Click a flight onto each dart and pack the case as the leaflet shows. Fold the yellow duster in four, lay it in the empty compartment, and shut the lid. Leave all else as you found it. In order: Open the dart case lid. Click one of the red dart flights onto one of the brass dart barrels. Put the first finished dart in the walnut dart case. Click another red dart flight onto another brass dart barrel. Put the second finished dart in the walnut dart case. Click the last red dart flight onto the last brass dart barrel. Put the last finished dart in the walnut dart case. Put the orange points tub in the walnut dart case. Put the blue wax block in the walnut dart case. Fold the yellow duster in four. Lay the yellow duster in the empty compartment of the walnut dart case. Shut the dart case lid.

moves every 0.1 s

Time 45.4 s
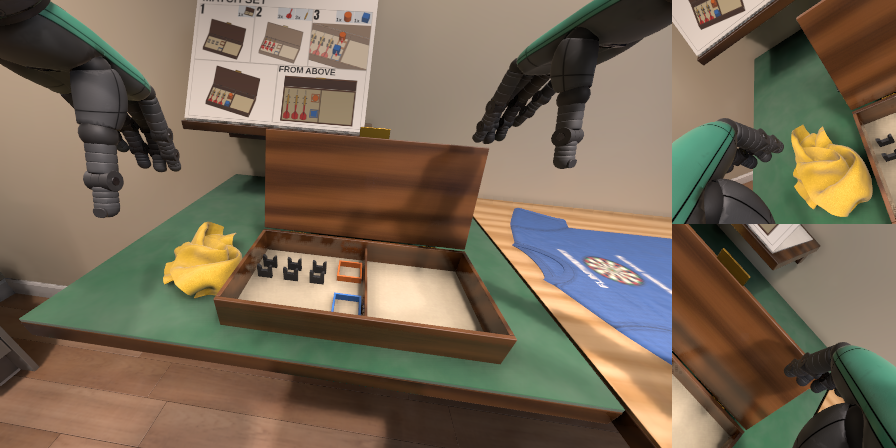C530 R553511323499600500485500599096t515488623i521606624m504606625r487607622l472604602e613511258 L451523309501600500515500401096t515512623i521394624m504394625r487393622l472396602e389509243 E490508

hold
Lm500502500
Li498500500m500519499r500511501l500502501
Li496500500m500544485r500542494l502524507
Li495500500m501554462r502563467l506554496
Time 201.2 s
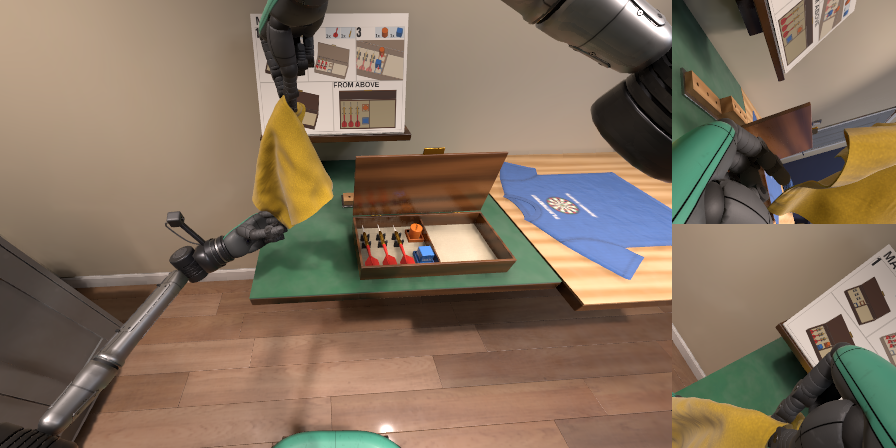C544 R481530349500600501452499588000t513539625i517551625m506545563r490543556l478542551e566513297 L471586341589462475468487406021t515479624i515428625m506457574r490460566l479461560e407594248 E500539

hold
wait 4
L500499500t500496500i499502500
Lt500494500i499504500
L499498500t500494500i500504500
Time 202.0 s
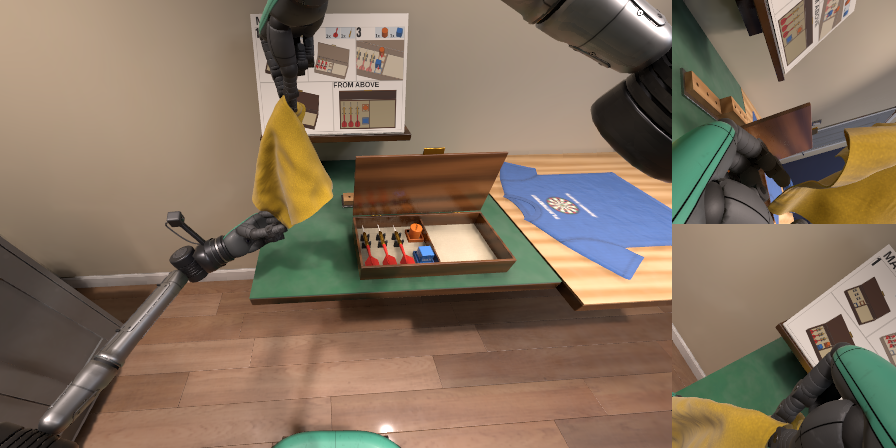C544 R481530349500600501452499588000t513539625i517551625m506545563r490543556l478542551e566513297 L471586342589462475468487406016t515474624i515431625m506457574r490460566l479461560e407594248 E500539

Lt500495500i500505500
L499498501t500496500i500505500
Lt500496500i500505500
L500499500t500496500i500505500
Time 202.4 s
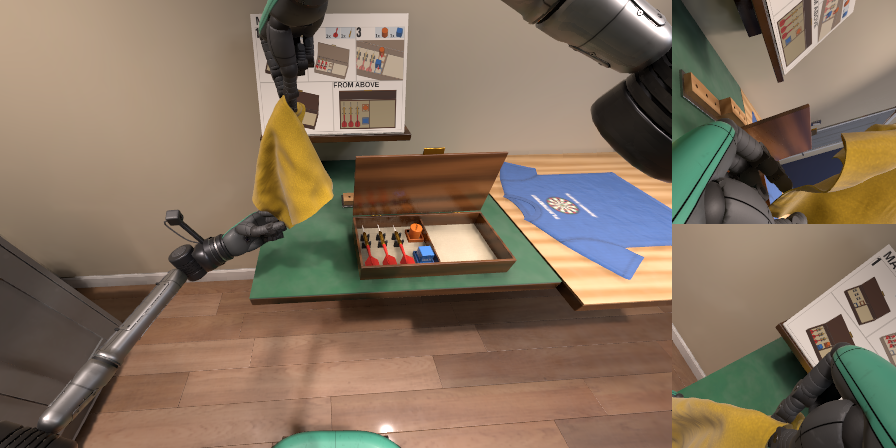C544 R481530349500600501452499588000t513539625i517551625m506545563r490543556l478542551e566513297 L471585342589462475468487406008t515470624i515435625m506457574r490460566l479461560e407594248 E500539

L500499500t500496500i501505500
Lt500495500i501505500
Lt500495500i501505500
Lt500495500i500505500
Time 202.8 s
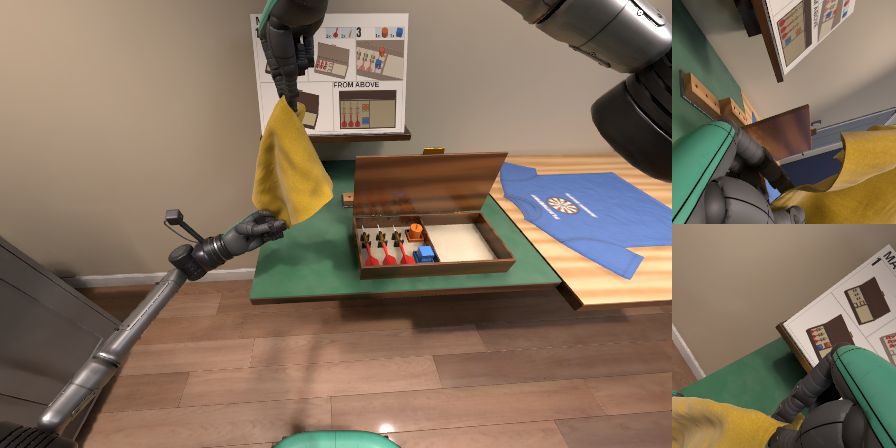C544 R481530349500600501452499588000t513539625i517551625m506545563r490543556l478542551e566513297 L471585342589462475468487406000t515463625i516442626m506457574r490460566l479461560e407594248 E500539

Lt500495500i500505500
Lt500495500i501505500
Lt500498500
Lt501490497i502510497m500500499r500500499l500500499
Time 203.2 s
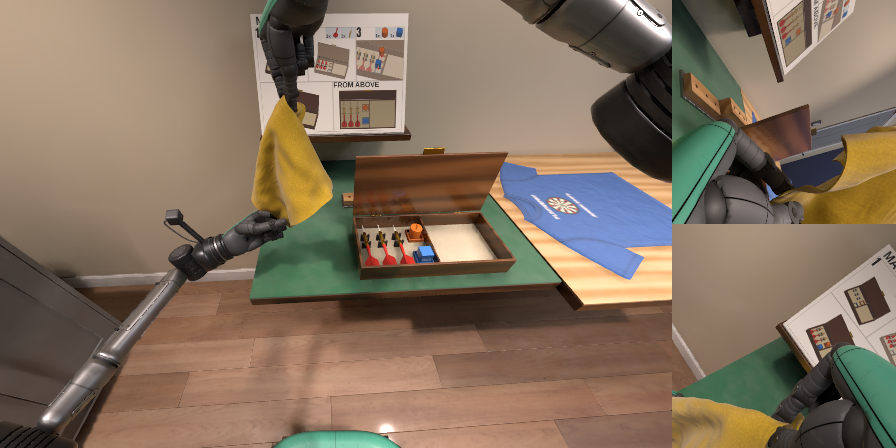C544 R481530349500600501452499588000t513539625i517551625m506545563r490543556l478542551e566513297 L471585342589462475468487406000t515460625i517446626m506457574r490460566l479461560e407594248 E500539

Lt502482493i503518493m500500497r500500497l501500497
Lt502476490i504523489
Lm500500497r500500497l501499497
Lm500500497r500500497l501500497
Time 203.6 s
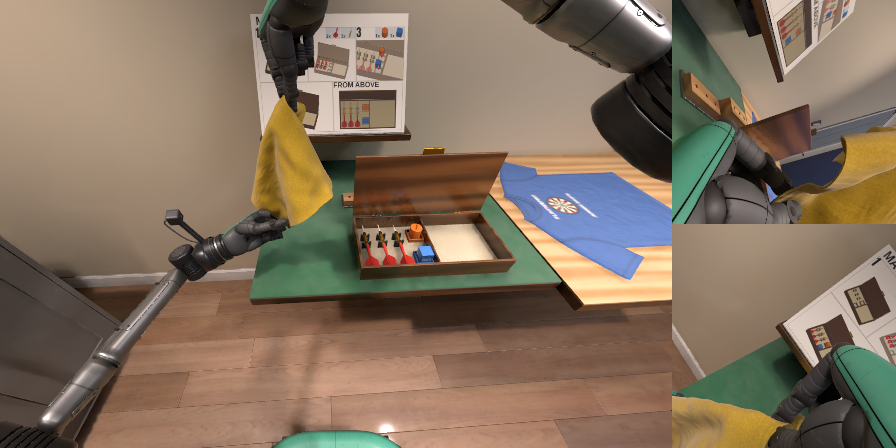C544 R481530349500600501452499588000t513539625i517551625m506545563r490543556l478542551e566513297 L471585342589462475468487406000t514459624i516447626m506457571r490460563l479460556e407594248 E500539

Lm500500497r500500497l500500498
Lm500500497r500500497l500500498
Lm500500497r500500497l500500498
Lm500500497l500499498
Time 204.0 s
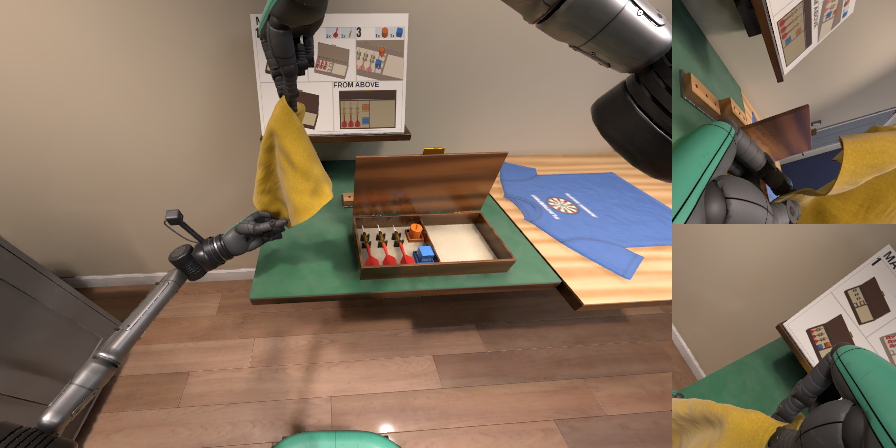C544 R481530349500600501452499588000t513539625i517551625m506545563r490543556l478542551e566513297 L471585342589462475468487406000t514459624i516446626m507456567r491460559l479461553e407594248 E500539

Lm500500497r500499498l500499498
Lm500500497
Lm500499498r499499498l500499499
hold
Lm500499499r499499499l500499499
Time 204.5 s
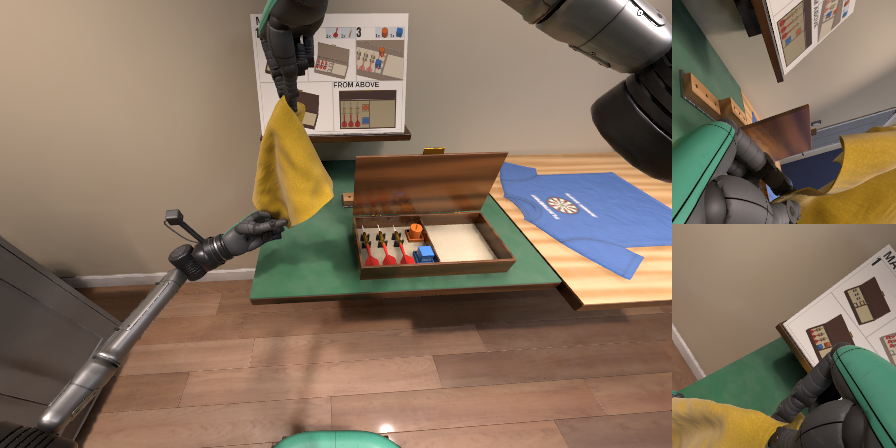C544 R481530349500600501452499588000t513539625i517551625m506545563r490543556l478542551e566513297 L471585342589462475468487406000t514459624i516446626m507456563r490459557l478459551e407594248 E500539

R500500500499501501500 L499499499r500498499
R506501501499501502500 L495497499501500504500
R514504503500502503500 L490495500501499508500
R521507505500503504500 L486491500501497512500
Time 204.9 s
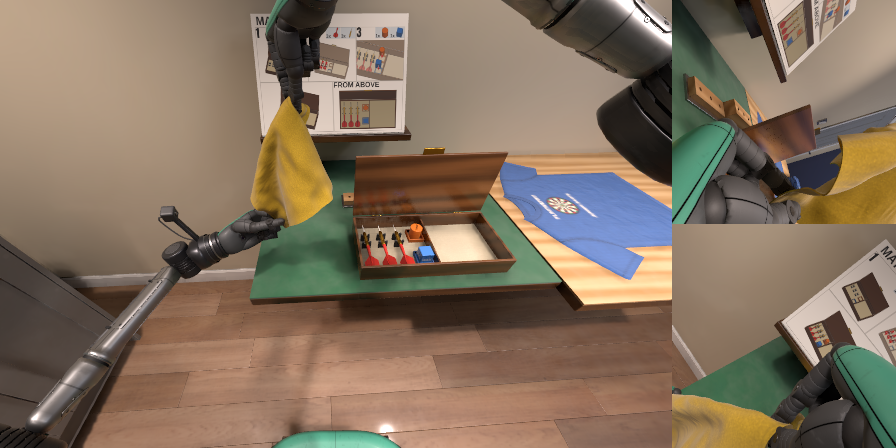C544 R483530349498600500453499588000t513539625i517551625m506545563r490543556l478542551e569514297 L469585342591466475469487406000t514459624i516446626m507455563r490457556l478458551e404592248 E500539

R525510506499503505500 L483487499502496515500
R528514506499504506500 L481482499503496518500
R529518507499505508500 L480478500503495521500
R528523507498505508500 L482473502503494522500e462457498
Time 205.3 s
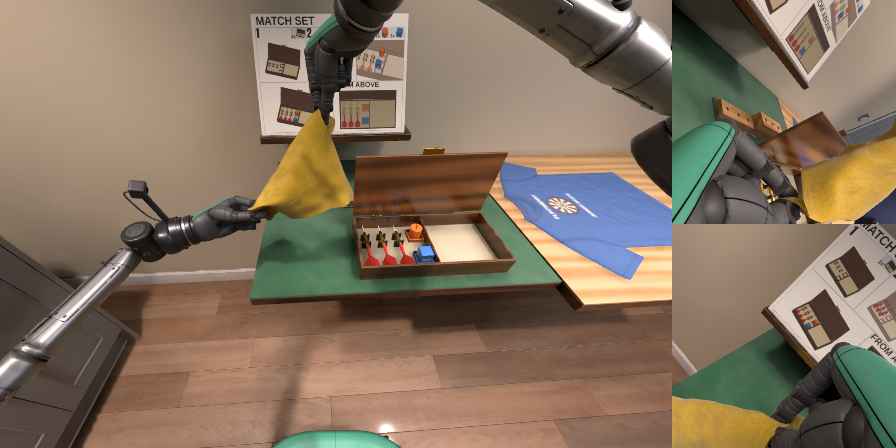C544 R495537352488599500460495591000t513539625i517551625m506545563r490543556l478542551e581521295 L461578342598493481480483403000t513458624i516446626m507455563r490457556l478458551e391582245 E500539

R527527506498505508500 L485469503503494523500
R524531505499506509500 L490466504503494525500
R520534504499506510500e528522485 L494464504503494526500
R515535503499505509500 L499461505503494526500
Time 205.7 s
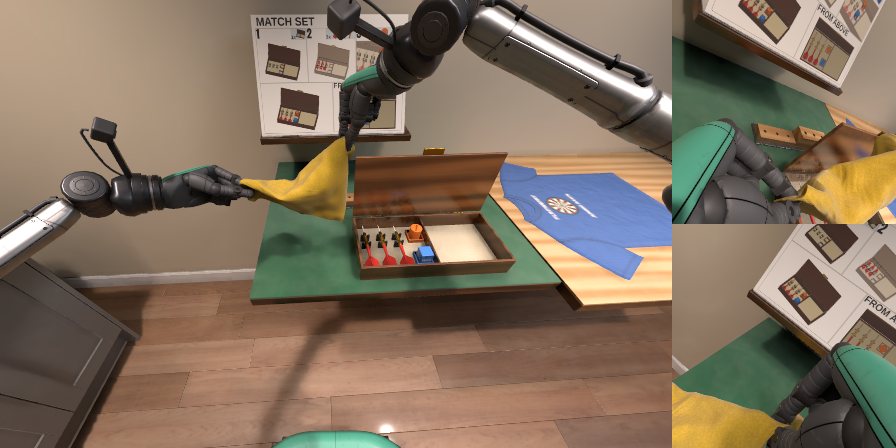C544 R504550355475597500468492595000t513539625i517551625m506545563r490543556l478542551e594531289 L456566344595529490495483402000t513458624i516446626m507455563r490457556l478458551e378560247 E500539

R510535502499505509500 L504461507503494526500
R504534501498506509500 L509462509503493525500
R500532501498506509500 L514465510503493525500
R495529500499505509500 L517468510503493524500
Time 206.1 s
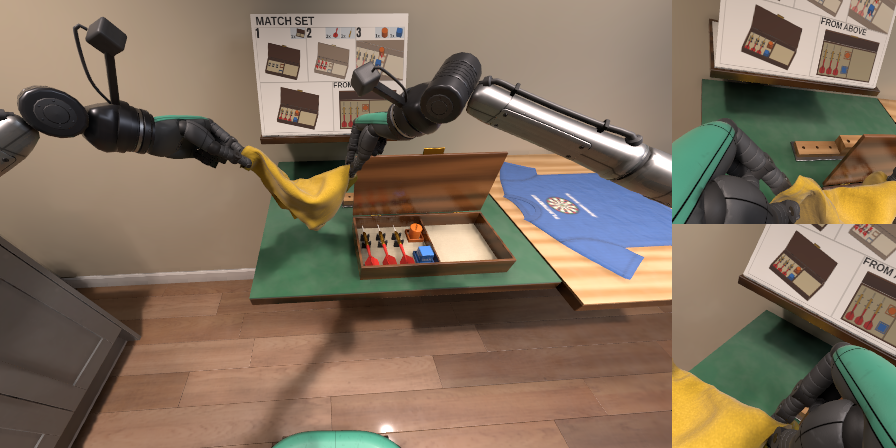C544 R506564355463593500478491597000t513539625i517551625m506545563r490543556l478542551e599540285 L459551348578562500510488401000t513458624i516446626m507455563r490457556l478458551e379551258 E500539

R493525499499505508500 L520471509503494522500
R491521499499505507500 L522476508503495520500
R490516499500504507500e499509499 L521480507503495518500
R490512499500503506500 L518485506502496515500
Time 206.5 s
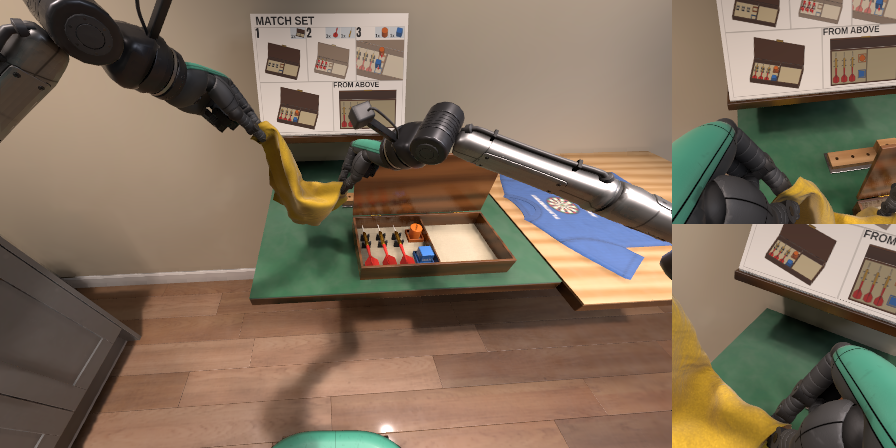C544 R502573355453588502485490598000t513539625i517551625m506545563r490543556l478542551e600546283 L467541352556583508520497402000t513458624i516446626m507455563r490457556l478458551e389546276 E500539

R491509499500503504500 L516489505502497512500
R494505499500502503500 L510494503501498507500
hold
R500499500500500500500
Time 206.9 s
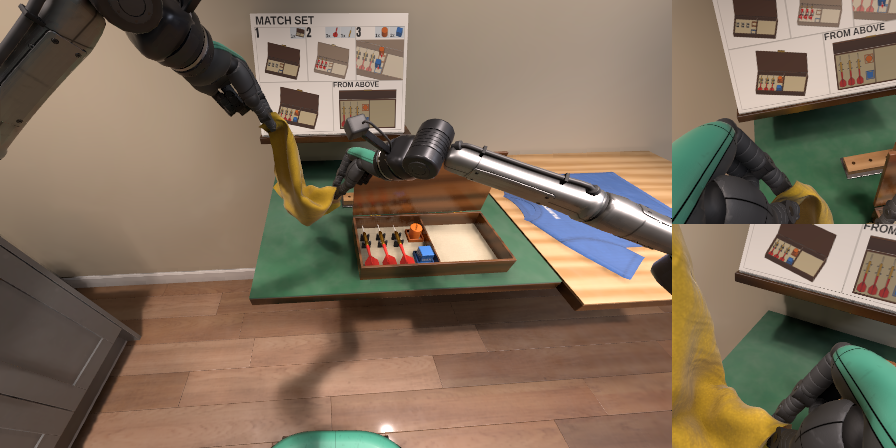C544 R500576355449586504489489599000t513539625i517551625m506545563r490543556l478542551e599548283 L471538353546588511523500403000t513458624i516446626m507455563r490457556l478458551e395542282 E500539

L500500499
hold
hold
hold
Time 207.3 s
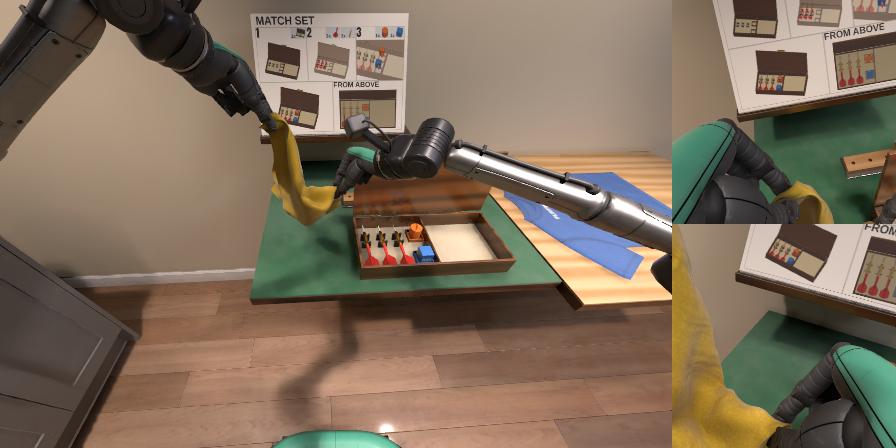C544 R500576355449586504488489599000t513539625i517551625m506545563r490543556l478542551e599548284 L471539353546588511523500403000t513458624i516446626m507455563r490457556l478458551e395542282 E500539

hold
R501499499t504520493i503483493m500500501r500500501l500500501
R501498499t503503497i500500498m500499506r500499504l501498503
R502498500t502488499i498517500m500500508r500498508l501498505
